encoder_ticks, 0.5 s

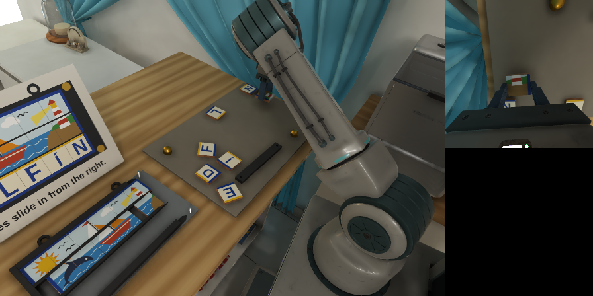R joints 18 59 -57 83 52 66 99, 438 -459 57, 0 -1 -100, 5 100 -1, 49. Torso joints 473. Camera 189 395 626, 29 -66 -70, -87 -48 9
2248,2723,1394,2997,2645,2799,3177,49,473

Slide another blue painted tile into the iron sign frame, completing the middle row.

2107,2607,1425,3176,2581,2704,2887,41,473
